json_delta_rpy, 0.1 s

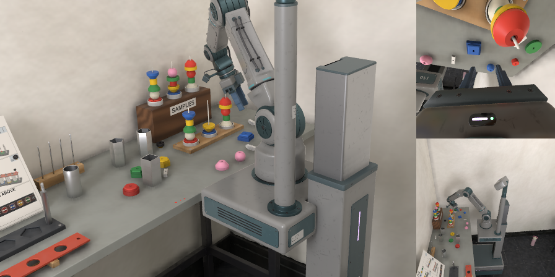R 451 -271 122, -37 -21 -90, 47 -88 1, 45. Base. Camera -842 1127 789, 67 -63 -39, -70 -71 -5

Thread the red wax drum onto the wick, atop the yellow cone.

{"arm": {"position": {"x": -5.8, "y": -23.1, "z": -4.6}, "grip": 0.35}}
